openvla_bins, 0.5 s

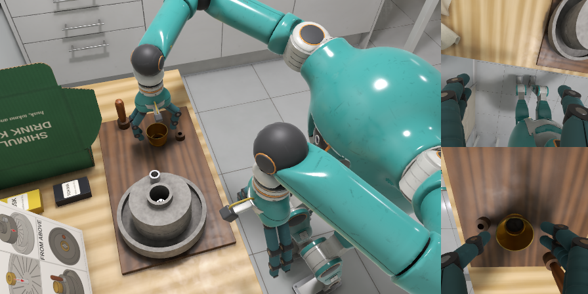R -173 -49 1077, -3 63 78, -94 24 -24, 74, tips 0 -45 145, 12 46 147, -12 46 147. L 71 151 709, -4 63 78, -40 -72 57, 126, tips 0 75 145, 12 -74 147, -12 -74 147. Base. Camera 877, 4 -63 -77

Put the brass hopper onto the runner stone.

128 131 133 128 128 128 123 128 131 128 128 122 128 128 122 128 128 128 128 128 128 128 255 128 128 128 128 128 128 128 128 128 128 128 128
